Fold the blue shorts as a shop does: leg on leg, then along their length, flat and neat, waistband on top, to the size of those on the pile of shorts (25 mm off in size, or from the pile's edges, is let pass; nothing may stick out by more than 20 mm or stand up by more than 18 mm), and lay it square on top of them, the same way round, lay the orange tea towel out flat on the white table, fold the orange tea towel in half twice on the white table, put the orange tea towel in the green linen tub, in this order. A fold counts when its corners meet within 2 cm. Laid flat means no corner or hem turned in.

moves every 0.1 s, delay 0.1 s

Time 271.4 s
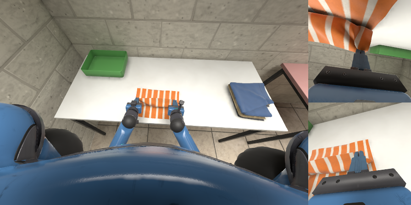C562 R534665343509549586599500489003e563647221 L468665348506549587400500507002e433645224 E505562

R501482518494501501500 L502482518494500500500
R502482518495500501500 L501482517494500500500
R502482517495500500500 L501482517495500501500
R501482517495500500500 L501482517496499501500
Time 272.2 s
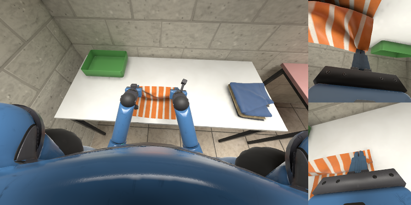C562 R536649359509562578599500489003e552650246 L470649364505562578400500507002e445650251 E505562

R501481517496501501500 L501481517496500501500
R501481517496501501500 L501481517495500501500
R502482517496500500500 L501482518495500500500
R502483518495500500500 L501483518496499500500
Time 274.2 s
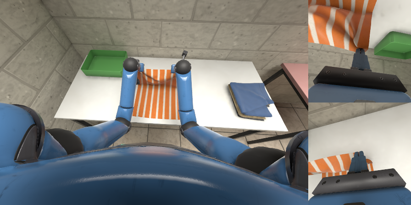C562 R538640388508574566599500489003e545640284 L472640393504574567400499507002e454641290 E505562

R498507472505500500500 L498507470504500499500
R498509475504500499500 L498509474504500500500
R499511478504500499500 L498511478504500500500
R499513481504500500500 L498513480505500500500
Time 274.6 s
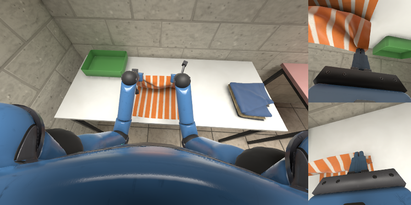C562 R537643376508569572599500489003e547646269 L471643380505569572400500507002e451647274 E505562

R498515482505500500500 L499515481505500500500
R498517482505500499500 L499516482504500499500
R499518482504500499500 L499517482504500499500
R499518483504500500500 L499518482505500500500
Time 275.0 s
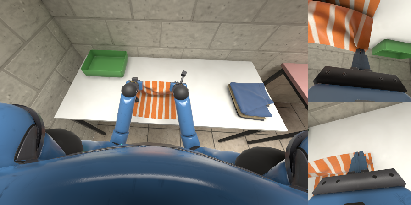C562 R536650368509564576599500489003e549649255 L470650372505564576400500507002e447650259 E505562

R499519483505500500500 L499519483505500500500
R499519483505500499500 L499519483505500500500
R498519483504500499500 L498519482505500500500
R498518482504500500500 L498518482504500499500
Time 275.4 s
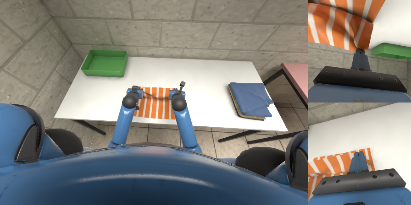C562 R536658360510559580599500489003e553650241 L470658364505559581400500507002e443650245 E505562

R499517482505500500500 L499517481504500499500
R499516482505500499500 L499516481505500500500
R499515481505500499500 L499516481505500500500
R499515481505500500500 L499516481505500500500
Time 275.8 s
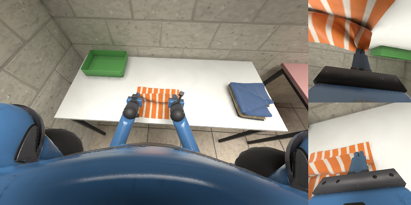C562 R535666352510553584599500488003e558649229 L469666356506553585400500507002e437647232 E505562

R498516481505500500500 L498515481505500499500
R498516481505500499500 L498515480505500499500
R499515481505500499500 L498515480505500500500
R499513482505500500500 L499513482505500500500
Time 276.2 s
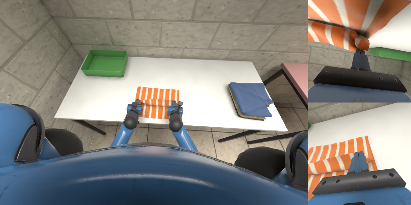C562 R534673344511546588599500488003e564646220 L468673347506546589400500507002e431644222 E505562

R499512484504500500500 L499512484504500500500
R499509488503499500500 L499509487503500500500
R499507491502500500500 L499507490502500500500
R499504495 L500504495
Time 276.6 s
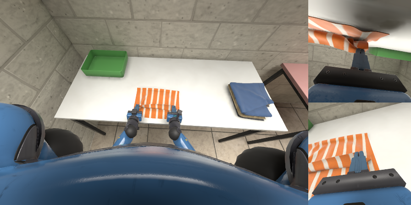C562 R534678337510540591599500489003e569644216 L468678340506540591400500507002e426641217 E505562

R500501498
hold
hold
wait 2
R500500497501500499500 L500500497501500499500
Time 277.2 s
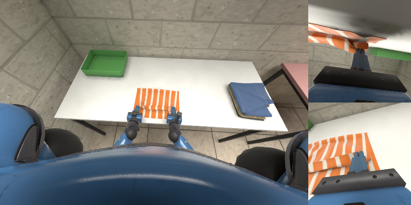C562 R534679335511540591599500488003e570644215 L468679338506540592400500507002e424640217 E505562

R500501493 L499501493502500499500
R500502489502500500500 L499502490502500500500
R499502486503500500500 L500502488502500500500
R499503486 L500503487502500500500
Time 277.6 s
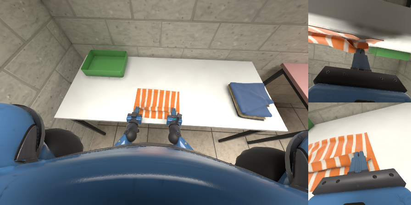C562 R534679332511538592599500488003e573643214 L467679336507538592400500507002e422639216 E505562

R499504487502499500500 L499503489502501500500
R499504488 L499504490502501499500
R499505489501500499500 L499504491
R499504491 L500503493501500500500
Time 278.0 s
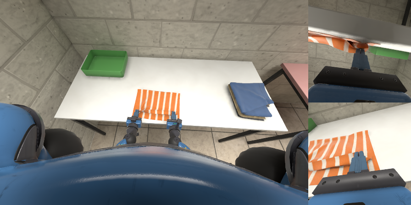C562 R533681326510535593599500489003e578641213 L467681331508535593400501508002e417637215 E505562

R499502494 L500503494
R500501497
hold
hold
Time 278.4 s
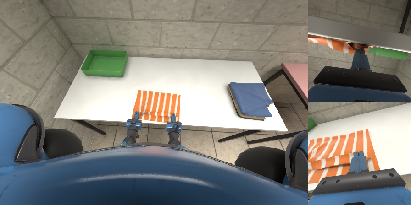C562 R533682324511534593599499489003e581641214 L467682328508534594400500508002e414636215 E505562

hold
hold
R501492505498500501500 L501492506498499500500
R502483512496500501500 L502483513495499501500
R502477518494501501500 L502477519493500501500
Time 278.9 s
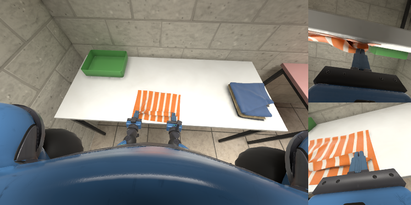C562 R533680325510536593599500489003e580641214 L467680330507536593400500507002e415636215 E505562

R502473523493500502500 L502473524492500501500
R502471526492500502500 L503471527492500501500
R502471527493500501500 L503472527493500501500
R502472528493500500500 L502472528493500501500
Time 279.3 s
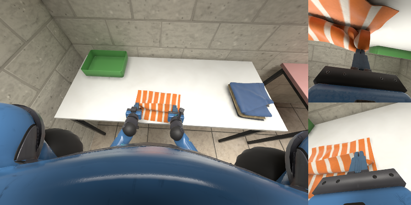C562 R534668336510546588599501488003e570644214 L468668341506547588400500507002e426641218 E505562

R502473529492500500500 L502473528492500500500
R502474529492500501500 L503474529492500500500
R502474529493500501500 L503474529493500501500
R502474529492500500500 L502474530492500501500
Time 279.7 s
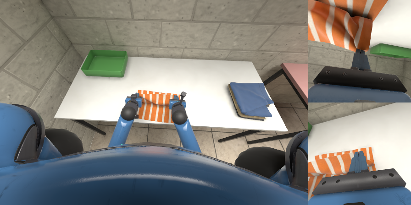C562 R535656348509556582599501489003e559648227 L470656354506556582400500507002e437647232 E505562

R502475529491500500500 L502475530491500501500
R502476530492500501500 L502476530491500501500
R503477529492500501500 L502477530492500500500
R503479527492500501500 L502479528492500500500
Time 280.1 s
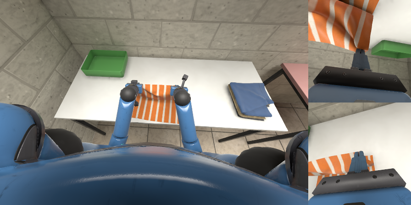C562 R536645361508566575599500489003e551650250 L471645367505567574400500508002e446650256 E505562

R502480524493501501500 L502481525493500501500
R501484519495501501500 L501484520495499501500
R501489514496500500500 L501488515496499500500
R501494507 L500493508498500500500
